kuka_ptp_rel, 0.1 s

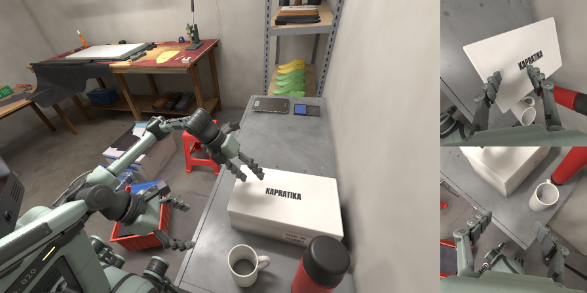R joints 146 0 -107 98 -63 52 -115, 457 210 169, 45 33 -83, 50 -86 -7, 93. L joints 117 72 -86 101 83 -90 109, 589 413 176, 55 8 -83, 83 -17 54, 60. Torso joints 256. Camera 679 2 665, -30 70 -65, 95 30 -12

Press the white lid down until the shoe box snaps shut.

R: PTP_REL {A1 -0.65, A2 -1.54, A3 -2.17, A4 0.57, A5 -4.90, A6 -4.88, A7 2.04}
R: GRIP(90.5)
L: PTP_REL {A1 -0.33, A2 -4.40, A3 -0.59, A4 -5.88, A5 0.58, A6 -2.69, A7 -2.16}
